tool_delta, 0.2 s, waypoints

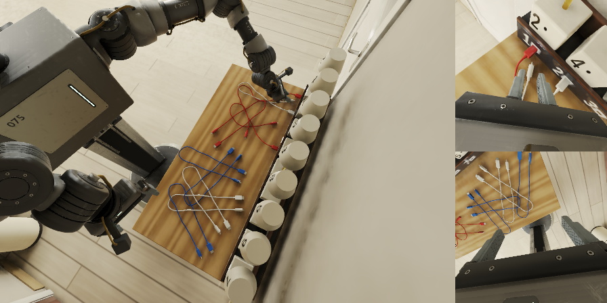R -253 518 37, 0 100 0, -67 0 -74, 110. L 246 827 576, 64 77 10, 15 0 -99, 24. Camera 1728, -4 94 34, 100 4 0

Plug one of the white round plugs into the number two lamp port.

R500499500 L497499523497501502500
